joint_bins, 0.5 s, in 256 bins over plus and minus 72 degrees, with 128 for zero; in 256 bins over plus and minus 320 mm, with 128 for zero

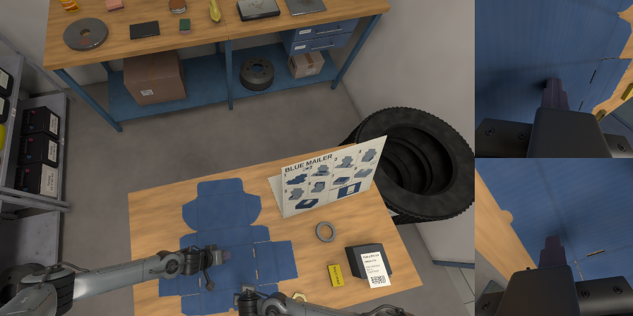R joints 5 26 -94 94 -9 -64 10, 42 -43 37, -1 4 -100, 100 4 -1, 0. L joints 4 34 -79 84 -7 -16 100, 168 42 17, 13 -56 -82, 18 -80 58, 0. Torso joints 750. Base. Camera 216 6 997, 36 4 -93, 11 -99 0

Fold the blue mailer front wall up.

132 119 101 117 144 128 121 0 128 128 128 128 128 128 128 0 128 128 128 128
